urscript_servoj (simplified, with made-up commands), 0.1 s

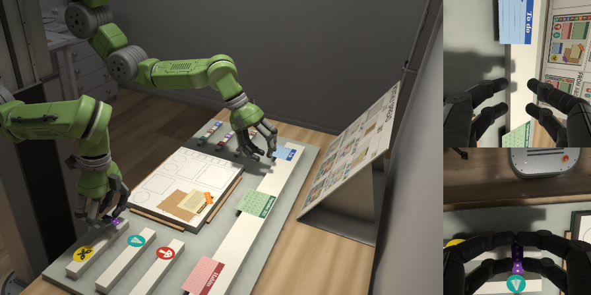R joints -1 -36 58 86 129 136 41, 381 -195 59, 0 0 -100, 4 100 0, 0, tips 19 -9 129, 18 7 128, -18 13 130, -18 -13 131. L joints 1 -16 52 68 157 81 -23, 612 202 87, 58 0 -82, 82 1 58, 23, tips 19 20 147, 18 -19 147, -18 -19 147, -18 20 147. Torso joints 747. Base. Camera 868 -663 657, -35 77 -53, 90 43 5
right: servoj([-0.0094, -0.6277, 1.0039, 1.4967, 2.2448, 2.3793, 0.7230])
right: rq_move(255)
right: set_thumb([0.019, -0.009, 0.129])
right: set_index([0.018, 0.007, 0.128])
right: set_middle([-0.018, 0.013, 0.130])
right: set_ring([-0.018, -0.013, 0.131])
left: servoj([0.0092, -0.2777, 0.9046, 1.1816, 2.7388, 1.4135, -0.4032])
left: rq_move(208)
left: set_thumb([0.019, 0.020, 0.147])
left: set_index([0.018, -0.019, 0.147])
left: set_middle([-0.018, -0.019, 0.147])
left: set_ring([-0.018, 0.020, 0.147])
set_torso([0.747])
set_base([0.000, 0.000, 0.0000])

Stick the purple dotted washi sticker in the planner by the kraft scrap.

right: servoj([-0.0755, -0.5652, 0.9807, 1.4734, 2.2146, 2.4214, 0.8885])
right: rq_move(254)
right: set_middle([-0.018, 0.008, 0.128])
right: set_ring([-0.018, -0.007, 0.128])
left: servoj([0.0096, -0.2767, 0.9040, 1.1806, 2.7398, 1.4132, -0.4035])
left: set_index([0.018, -0.020, 0.147])
left: set_middle([-0.018, -0.020, 0.147])
left: set_ring([-0.018, 0.019, 0.147])
set_base([0.000, 0.000, 0.0001])
